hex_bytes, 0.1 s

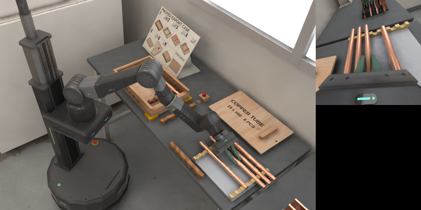R 398 1195 847, 57 57 -60, -80 21 -56, 18. Base. Camera 1225, 2 70 71, 100 -3 0

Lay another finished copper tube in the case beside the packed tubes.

8277F27DF800800800FEF800800800
